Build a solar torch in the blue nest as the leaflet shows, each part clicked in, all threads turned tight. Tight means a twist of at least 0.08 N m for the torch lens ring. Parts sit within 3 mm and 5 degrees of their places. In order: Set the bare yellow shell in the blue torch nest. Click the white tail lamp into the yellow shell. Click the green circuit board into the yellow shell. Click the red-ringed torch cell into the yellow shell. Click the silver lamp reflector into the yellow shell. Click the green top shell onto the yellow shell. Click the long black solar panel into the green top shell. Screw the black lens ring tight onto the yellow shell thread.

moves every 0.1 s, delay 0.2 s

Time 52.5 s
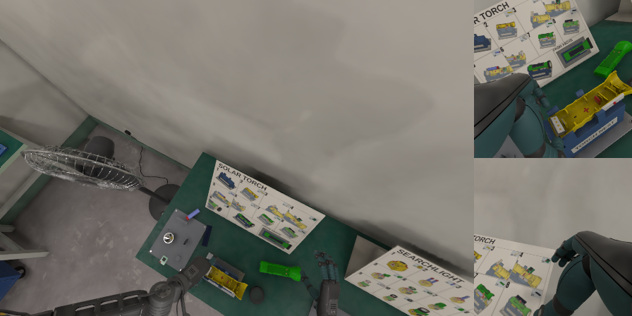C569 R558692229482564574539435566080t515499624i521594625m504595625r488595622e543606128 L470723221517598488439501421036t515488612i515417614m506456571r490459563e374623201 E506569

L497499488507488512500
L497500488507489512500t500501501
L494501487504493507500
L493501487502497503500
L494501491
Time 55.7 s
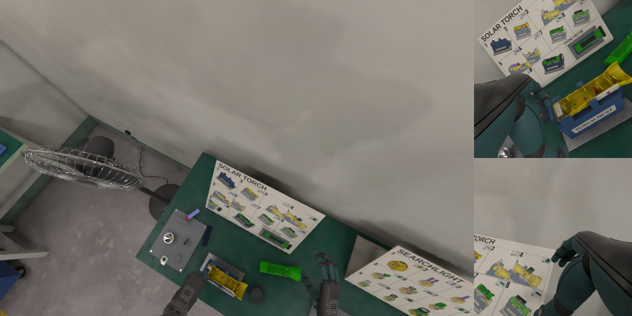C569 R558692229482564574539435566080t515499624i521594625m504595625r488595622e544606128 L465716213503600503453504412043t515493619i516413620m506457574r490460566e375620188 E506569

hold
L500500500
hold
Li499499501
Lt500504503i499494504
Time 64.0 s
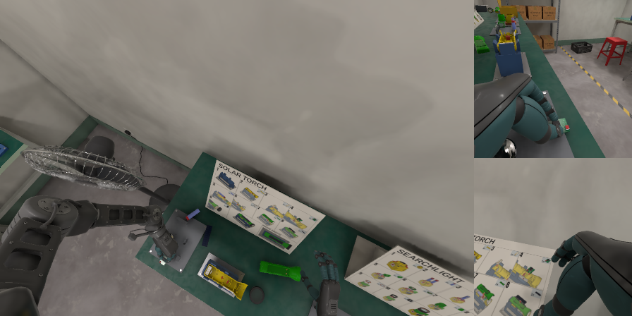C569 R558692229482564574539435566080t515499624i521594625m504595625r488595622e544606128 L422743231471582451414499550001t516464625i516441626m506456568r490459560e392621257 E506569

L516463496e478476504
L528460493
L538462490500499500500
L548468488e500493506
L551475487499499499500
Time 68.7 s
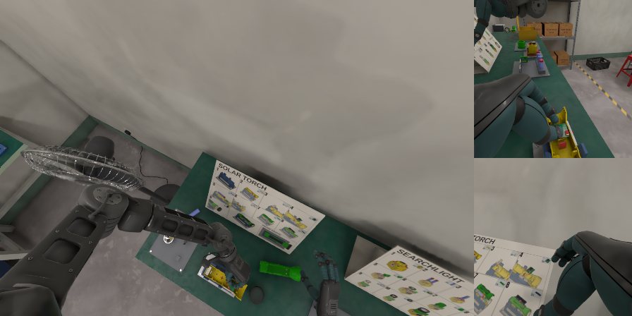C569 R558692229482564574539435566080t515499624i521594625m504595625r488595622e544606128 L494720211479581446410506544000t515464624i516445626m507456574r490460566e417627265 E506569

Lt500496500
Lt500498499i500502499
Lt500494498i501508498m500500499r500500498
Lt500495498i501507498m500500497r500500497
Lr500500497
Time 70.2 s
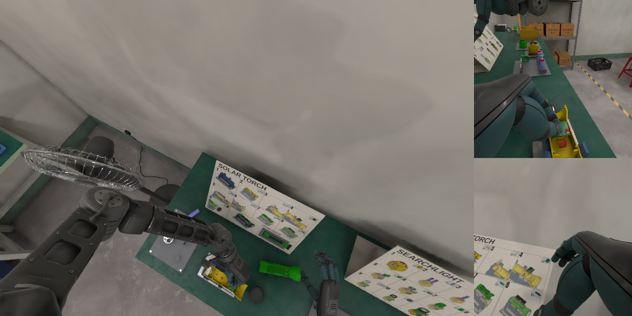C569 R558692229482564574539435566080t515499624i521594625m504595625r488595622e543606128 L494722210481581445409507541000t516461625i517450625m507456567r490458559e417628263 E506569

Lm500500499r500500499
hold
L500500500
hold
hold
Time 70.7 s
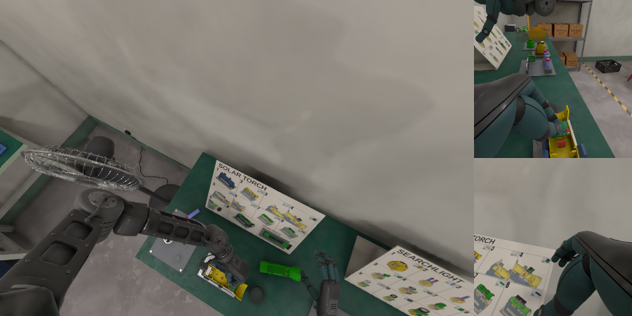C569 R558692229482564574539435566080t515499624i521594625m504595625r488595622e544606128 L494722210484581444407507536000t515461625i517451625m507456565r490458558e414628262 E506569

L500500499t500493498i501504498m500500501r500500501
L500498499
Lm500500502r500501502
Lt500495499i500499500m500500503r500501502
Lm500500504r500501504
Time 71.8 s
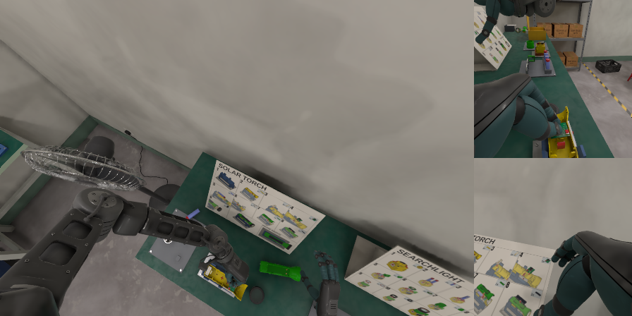C569 R558692229482564574539435566080t515499624i521594625m504595625r488595622e543606128 L494722210484581444407507536000t515462625i517450625m507456573r490460565e414627263 E506569

hold
hold
Li500499500m500500501
hold
hold
Lt500497499i500498500
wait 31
L500501500
L499504500
L499506500
L499508500
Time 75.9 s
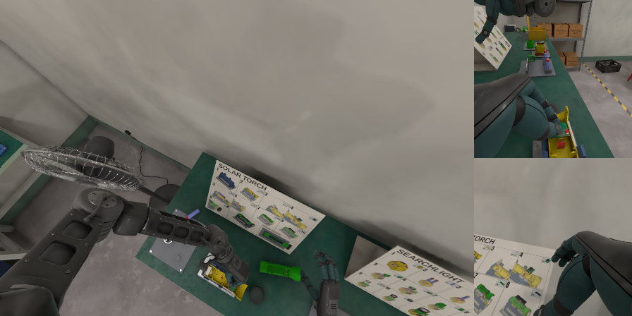C569 R558692229482564574539435566080t515499624i521594625m504595625r488595622e543606128 L494722210484581444407507536000t515461625i517450625m507456574r490460566e414628262 E506569

L499509500t499496499i500500499
L498509499m500500499
L498510499t498490497i501508497r500500499
L498510499m500500497r500500497
L497511499t498490497i501508497m500500497
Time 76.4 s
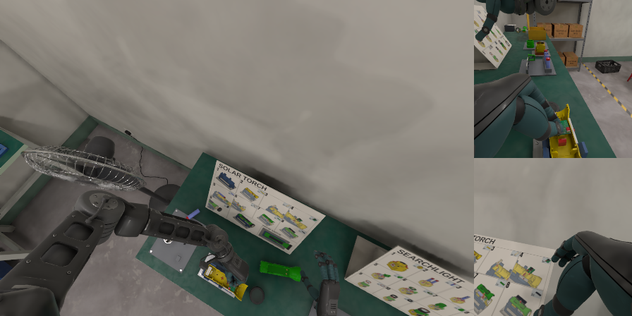C569 R558692229482564574539435566080t515499624i521594625m504595625r488595622e544606128 L494723211484581443407507536000t517461625i517450625m507456574r490460566e415629261 E506569

hold
Lt498489497i501508497m500500497r500500497
hold
Lm500500497r500500497
hold
Lm500500497r500499498
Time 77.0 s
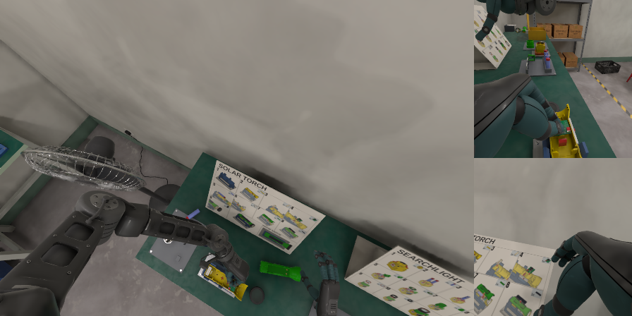C569 R558692229482564574539435566080t515499624i521594625m504595625r488595622e544607128 L494723211484581443407507536000t518461625i518451625m507456569r490460561e415629261 E506569

Ri499501500m500499500
Rt500498500i498504500m500489499r500494500
Rt500494500i496507500m500464484r500471493
Rt500491499i495509499m501455465r501451472
Rt500491499i496507499m502464454r502456453
Rm502484466r501475454
Rr501493475
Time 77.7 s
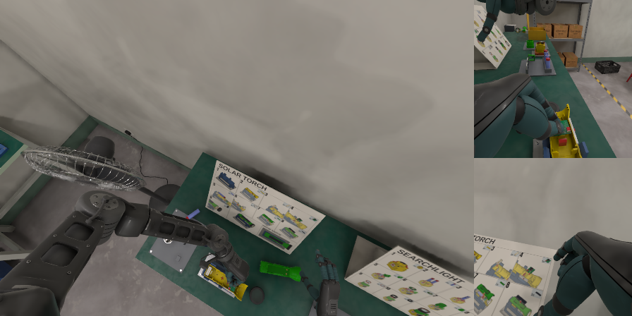C569 R558692229482564574539435566072t515493624i517602625m504560610r489565613e544606128 L494723211484581443407507536000t518461625i518451625m507456566r490459558e415629261 E506569

Rm501499494r501499493 Lt498490497
Rr501500496 Lt498491497i501507497
R499502500t500515501i500490501 L497508498t497491497i500506498r500499500
R495508502499499500500t500517501i500489501e509505501 L498500498t497496498i500501499m500500503r500500503
R486514506497496500500i500486501e519508502 L496493498500500500500t497501499i499494501m500500506r500501506
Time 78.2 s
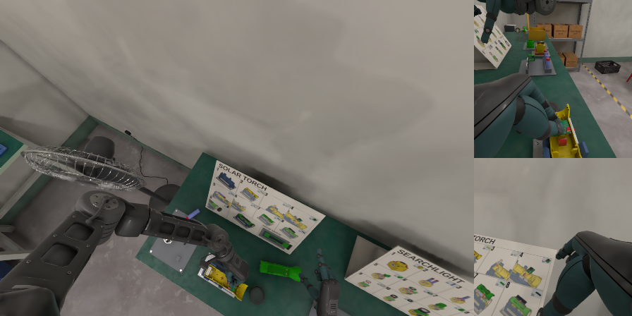C569 R558692229482564574539435566072t515488623i515605624m507544575r490540569e544606128 L494723211484581443407507536000t518461625i518451625m507456566r490459558e415629261 E506569

R474519513494492499500t500512500i500487500e527512505 L492489499t498504499i499492500m500501507r500502507
R463522518492489498500t500515500i500487500e530515508 L481485499m500500506r500501505
R455523521490487498500t500515500i500488500e530519512 L465482498
R451522522489487497500t500512500i500488500e527521516 L451480497t500509500i499489500
R449520524489486497500t500508500i500488500e518523519 L441480496t500512500i499487500
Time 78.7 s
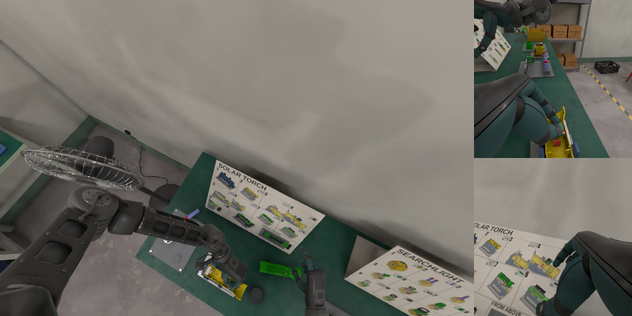C569 R547700234476570567531440574038t515511624i515584625m507544574r490540566e553612130 L490719210484581443407507536000t515464624i516445625m507457573r490460565e410625264 E506569

R449519524490485496500t501510498i501487498m500500499r500500499e506524521 L438482496
R449518524490485496500t500499500i500497500m499500500e497525523 L437483496
R448518524490486495500t500506499i500493499e493526525 L437484495
R448518524490486494500t502524492i503475491m500500498r500500498 L437485495
R448517524490485494500t500505499i500495499m501500500r499500500 L439486495e457470465
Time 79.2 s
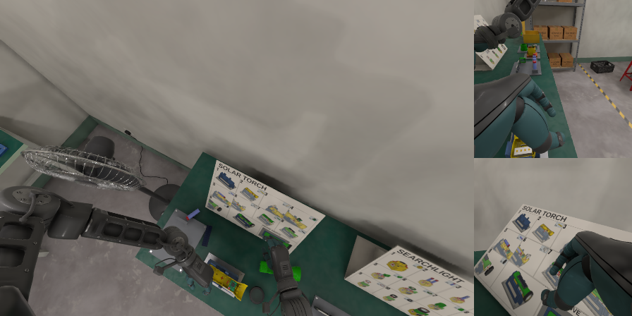C569 R521711245466582545507454589014t515526623i516567624m506544574r490540566e560624140 L461709209485581443407507536017t515476624i515430625m507456575r490460566e384611260 E506569

R448516524491485494500t500493502i499509502m500500501r500500501 L442487496e463471463
R448516524491486493500 L452490497499500501500
R448516524491486493500e482524544 L468494498
R448516525492486493500e482522549 L482497499
R448516525493485492500e484520556
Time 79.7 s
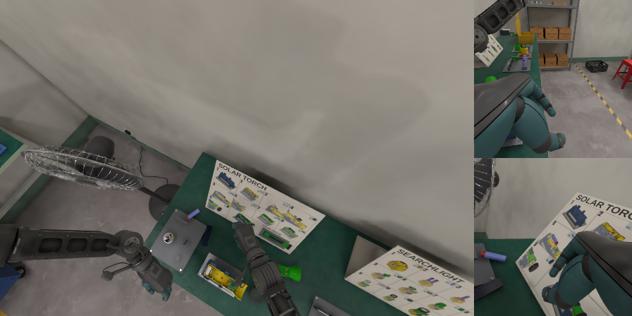C569 R493721257468592522479471593013t515527624i515566625m506544574r490540566e552637157 L431701207485581443407507535018t515476624i515430625m507456575r490460566e363595243 E506569

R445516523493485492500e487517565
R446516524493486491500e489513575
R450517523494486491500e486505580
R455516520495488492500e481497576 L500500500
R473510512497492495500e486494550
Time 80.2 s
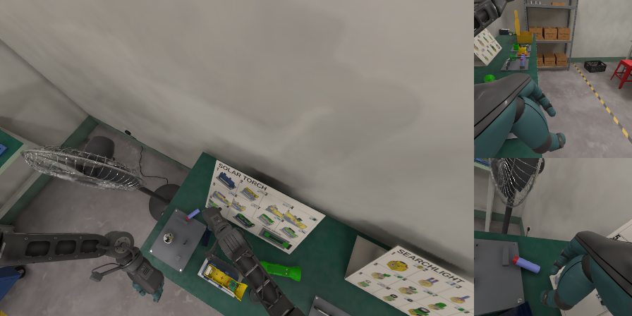C569 R466730269479598501452488587017t515524624i515569625m506544575r490540566e544647189 L426701206484581443407507535018t515476624i515430625m507456575r490460566e361593241 E506569

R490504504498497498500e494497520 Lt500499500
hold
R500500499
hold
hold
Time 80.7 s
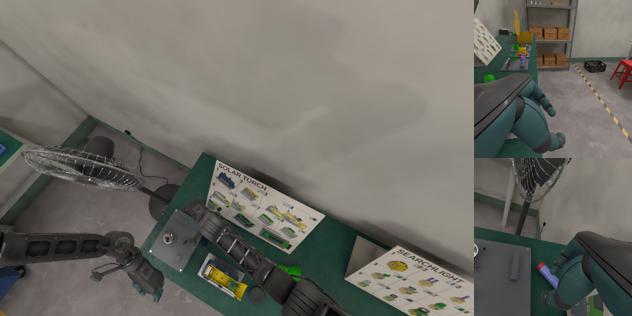C569 R454734275487599494442497581017t515524624i515569625m506544575r490540566e539646210 L426701206484580443407507535018t515476624i515430625m507456575r490460566e361593241 E506569

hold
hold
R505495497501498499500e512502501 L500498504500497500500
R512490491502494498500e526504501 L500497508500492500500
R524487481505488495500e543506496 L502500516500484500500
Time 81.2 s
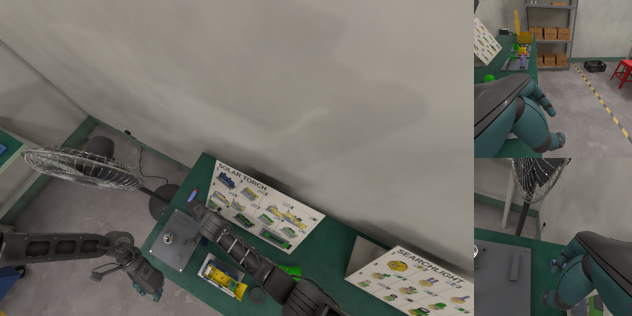C569 R454734275487599494442497581017t515524624i515569625m506544575r490540566e539646210 L426701206484581443407507535017t515476624i515430625m507456575r490460566e361593241 E506569

R534484472507483493500 L502504522500477500500
R543483463508479492500 L502508526501472500500
R548483460509476492500e565496486 L502510528501469501500
R549485459511475492500e565490487 L503511529500469501500
R550486459512475493500 L503512529500469501500
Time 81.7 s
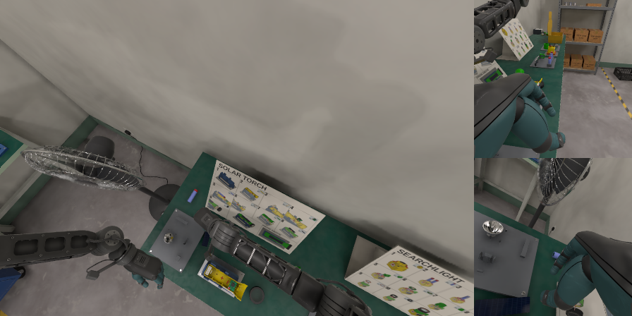C569 R470726262498600504421496561017t515524624i515569625m506544575r490540566e569647205 L428702217506581441400506499017t515475624i515430625m507456575r490460566e358590235 E506569

R551486460512475494500 L503512529500468500500
R551487460512475496500 L503513528500468500500
R551487459513475497500 L503513528500469501500
R552487459514475498500 L504513528500469501500
R552488460514475499500 L504514528500469501500
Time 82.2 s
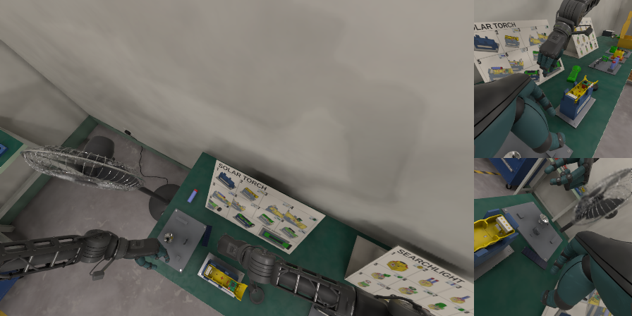C569 R494718244503597524403497524017t515524624i515569625m506544575r490540566e595638201 L430708231533581451414505450017t515475624i515430625m507456575r490460566e357591230 E506569

R552489460513475501500 L505514527500468500500
R552489460513476502500 L505514527500468500500
R553489460513476503500 L506514527500469501500
R553489461513475504500 L506514527500469501500
R554489462513475505500 L506514528501468500500e512526471
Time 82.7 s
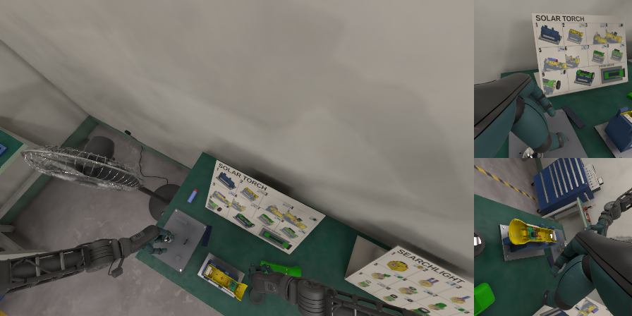C569 R520711223488588546402497479017t515524624i515569625m506544575r490540566e621616194 L433715247553581475454503411017t515475624i515430625m507456575r490460566e358599222 E506569

R554490461512475507500 L505515527500468500500
R553490461511476508500 L506515528500468500500
R550490466510477508500 L507514528500468500500
R544491470509480508500 L507515528500468501500
R532494478506485506500 L507515528500468501500
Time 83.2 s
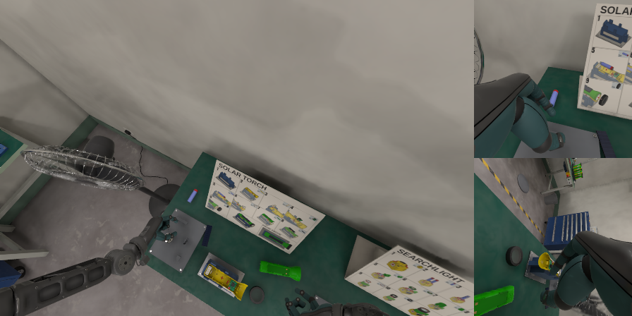C569 R547705203456574552422498437017t515524624i515569625m506544575r490540566e632592184 L436722262558581506508502400017t515475624i515430625m507456575r490460566e365612208 E506569

R520496487503491504500 L508515528500468500500
R508498494501495502500 L508516528499468500500
R502500498 L508516529499468500500
L508515527500471500500e545531505
L507514524500474500500
